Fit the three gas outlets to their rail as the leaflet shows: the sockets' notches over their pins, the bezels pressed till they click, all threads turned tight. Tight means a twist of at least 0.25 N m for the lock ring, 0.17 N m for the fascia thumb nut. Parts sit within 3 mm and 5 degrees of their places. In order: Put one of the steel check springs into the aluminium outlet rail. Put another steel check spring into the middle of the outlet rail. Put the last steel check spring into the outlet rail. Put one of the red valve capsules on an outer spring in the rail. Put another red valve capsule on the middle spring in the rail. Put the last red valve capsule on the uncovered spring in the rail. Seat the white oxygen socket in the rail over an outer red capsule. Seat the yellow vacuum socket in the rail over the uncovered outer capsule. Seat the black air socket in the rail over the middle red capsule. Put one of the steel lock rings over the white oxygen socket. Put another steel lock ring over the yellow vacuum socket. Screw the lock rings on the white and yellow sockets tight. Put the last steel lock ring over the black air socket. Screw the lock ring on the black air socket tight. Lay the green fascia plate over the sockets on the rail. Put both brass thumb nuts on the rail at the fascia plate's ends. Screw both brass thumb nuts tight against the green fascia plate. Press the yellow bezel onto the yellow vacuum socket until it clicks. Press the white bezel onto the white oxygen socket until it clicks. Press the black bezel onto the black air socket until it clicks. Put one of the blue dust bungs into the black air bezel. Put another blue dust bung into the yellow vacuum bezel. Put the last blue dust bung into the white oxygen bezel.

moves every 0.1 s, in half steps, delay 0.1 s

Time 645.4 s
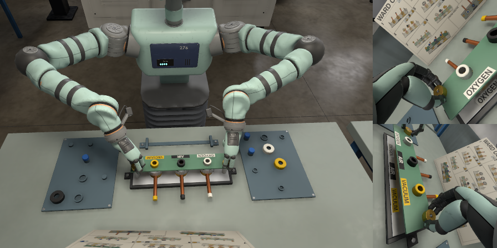C549 R465672358499600501562501421018t511524604i520554605m505555604e387617413 L537672363501600500511500599018t512475604i520445605m506444605e598610426

R504494502500602500500 L501496502501600502500
R504496502498602501500t505516495 L501496502499602503500
R502496503498604501500 L501498502499602503500
R502494503499604503500 L498496501498602501500
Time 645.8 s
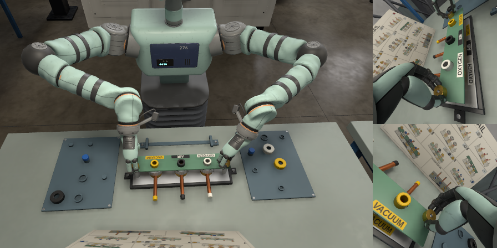C549 R465672358501600501490501401018t511525604i520555605m505555604e397610408 L537672363501600500576499565018t512475604i520445605m506445605e605617430

R503494501499600503500 L498496501501600502500
R503494501499588503500t505515496i499493498m500493498 L498496504501588502500
R501494502499574503500 L498496504500574500500
R501494502499556503500 L498496504500556500500
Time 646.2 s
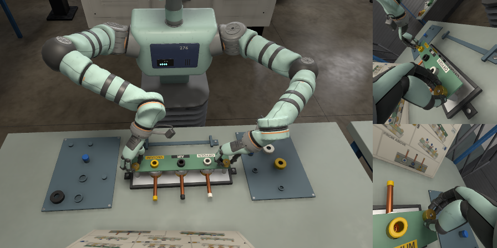C549 R465672358501600501428501430018t512525604i520555605m505556605e416602403 L537672362499600500600501501018t513476604i520445605m506445605e599627423

R501494502498538501500 L496496505500540500500
R501494502498520501500 L496496505502522499500
hold
R501494502500502500500
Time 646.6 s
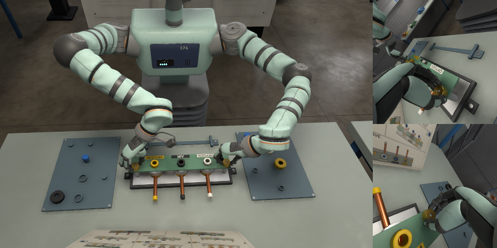C549 R465672358500600500414500449018t512525604i520556605m505556605e424599403 L537672362499600500597501476018t513476604i520445605m506445605e593629419

L498496504499500498500
hold
hold
R499496503
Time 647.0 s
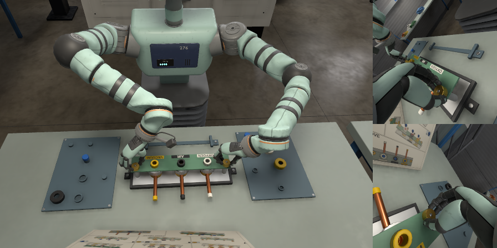C549 R465672358500600501414500450018t513526604i521556605m505556605e425599402 L537672362499600500597501476018t513476604i520445605m506445605e593629419

hold
hold
Rt504513495i498491497m500492497
Rt503512496i498492498m500493497 Lt501486496i499505499m499505498
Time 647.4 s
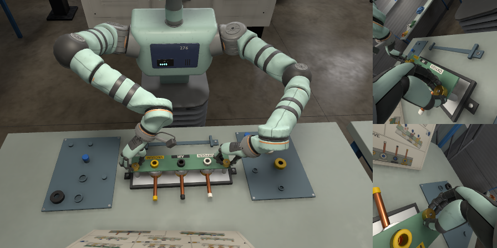C549 R465672358500600501414500450018t513526604i521556605m505556605e425599403 L537672362499600500597501476018t513476604i520445605m506445605e593629418

Rt501505499i499497499m500497499 Lt500494498i499502499m500502499
R500496500500496500500t499500500i501500500m500501500 L498496504500496500500t500501500i500499500m500499500
R500494500500480500500t500499500i501501500 L498496504500480500500t500501500i500499500
R501494502500460500500t500499500i500502500m500502500 L498496504500460500500t500501500i500498500m500498500
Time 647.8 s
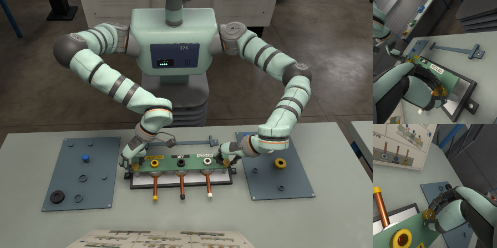C549 R465672358500600501415500447020t513524605i521557605m505557605e424599402 L537672362499600500598501480021t513478605i520444605m505444605e593629419

R499496503500434500500t500498500i500503500m500502500 L499496503500434500500t500502500i500497500m500497500
R499498503499412498500t500495500i500505500m500504500 L499498503500412500500t501504500i500495500m500495500
R498498501499402498500t500494500i500504500m500505500 L498498504500400500500t501505500e539460542
R497498502499398498500i499502500m500505500 L498496504500398500500t500504500
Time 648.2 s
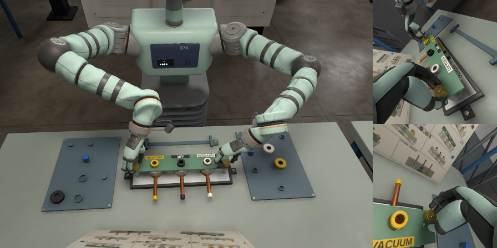C549 R465672358500600501455501411027t513521605i521561605m505560605e411603404 L537673362500600500594500534028t513480605i520441605m505440605e602626426

R497498502499398498500t500497500m500501500 L499496503500398500500
R496498500499398498500 L499496503498398501500
R496498500500398500500m500498500 L499496503497398499500
R498498501502398499500 L498496501499398498500
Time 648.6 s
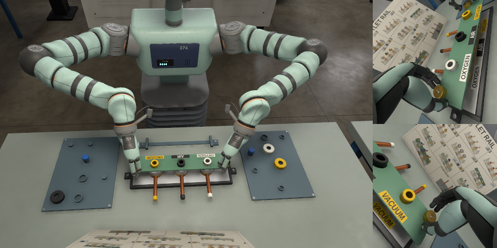C549 R465672358498600500540501408032t513518604i520562605m505562605e390615411 L537673363500600501535499594032t513483605i520439605m505439605e603613430

R498496501501398497500 L500496500499396498500
R497496499501398497500 L500496500499396498500
R499498498501398497500 L500496500498396497500e416456455
R501498502501398497500t500502500m500499500 L500496500498398497500t500497500i500501500m500501500
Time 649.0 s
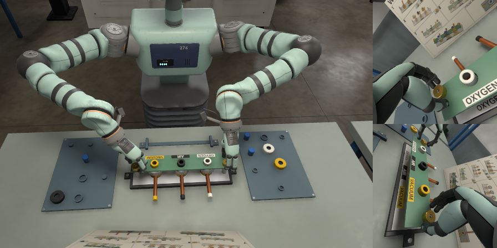C549 R465672357498600499593501462032t513517604i520562605m505562605e387623411 L537673363499600500459499591032t513483605i520439605m505439605e589605421

R502498503502398496500t500505500i500494500m500495500 L501496502500398496500t500493500i500504500m500504500
R502498503502398499500i500491500 L501496502501398497500
R504496502502414499500t500505500i500496500m500495500 L501494502501414497500t500494500i500504500m500504500
R504496502502436499500t500504500i500496500m500495500 L502494503500436496500t500496500i500504500m500504500
